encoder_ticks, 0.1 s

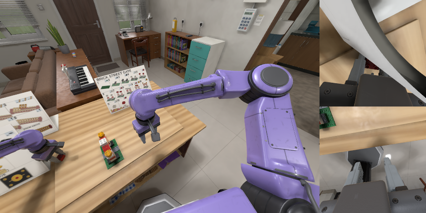R joints 122 28 74 115 -36 -94 87, 380 -33 241, 0 0 -100, 37 -93 0, 45. L joints 121 58 21 82 -46 -62 96, 501 485 28, 0 0 -100, 96 -29 0, 31. Torso joints 712. Base. Camera 129 -20 671, 69 -18 -70, -25 -97 0
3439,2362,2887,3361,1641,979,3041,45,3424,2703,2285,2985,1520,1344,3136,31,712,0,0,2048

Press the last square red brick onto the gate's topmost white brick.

3439,2362,2887,3361,1641,980,3041,45,3459,2705,2273,3012,1516,1329,3154,0,712,0,0,2048
